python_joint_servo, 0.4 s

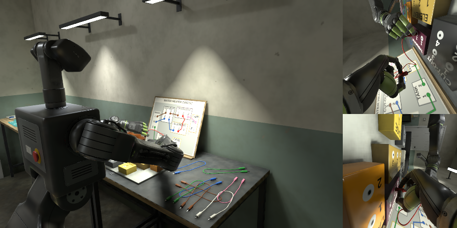R joints 62 3 -77 55 112 -30 -118, 590 173 58, 65 45 -61, -50 86 11, 0, tips 15 36 106, 18 56 110, 6 45 63, -10 43 56, -22 42 51. L joints 43 46 -33 72 114 -45 -130, 658 283 142, 89 -14 -44, 9 99 -12, 0, tips 19 -34 106, 24 -54 108, 6 -45 63, -10 -43 56, -22 -42 51. Torso joints 405. Base. Camera -269 -782 564, 72 66 -21, 67 -74 -4
right.servo_j([1.090, 0.049, -1.336, 0.958, 1.947, -0.525, -2.056])
right.gripper.move(0.000)
right.move_thumb(0.015, 0.036, 0.106)
right.move_index(0.018, 0.056, 0.110)
right.move_middle(0.006, 0.045, 0.063)
right.move_ring(-0.010, 0.043, 0.056)
right.move_little(-0.022, 0.042, 0.051)
left.servo_j([0.755, 0.799, -0.584, 1.257, 1.987, -0.777, -2.274])
left.gripper.move(0.000)
left.move_thumb(0.019, -0.034, 0.106)
left.move_index(0.024, -0.054, 0.108)
left.move_middle(0.006, -0.045, 0.063)
left.move_ring(-0.010, -0.043, 0.056)
left.move_little(-0.022, -0.042, 0.051)
torso.move(0.405)
base.move(0.000, 0.000, 0.000)

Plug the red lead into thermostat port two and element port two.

right.servo_j([1.093, 0.053, -1.344, 0.968, 1.937, -0.523, -2.036])
right.move_thumb(0.016, 0.034, 0.106)
right.move_index(0.018, 0.057, 0.110)
right.move_middle(0.006, 0.044, 0.063)
right.move_ring(-0.011, 0.043, 0.056)
right.move_little(-0.021, 0.041, 0.051)
left.servo_j([0.754, 0.800, -0.583, 1.259, 1.987, -0.777, -2.272])
left.move_thumb(0.021, -0.044, 0.103)
left.move_index(0.021, -0.046, 0.101)
left.move_middle(0.006, -0.045, 0.064)
left.move_ring(-0.010, -0.042, 0.056)
left.move_little(-0.021, -0.042, 0.051)
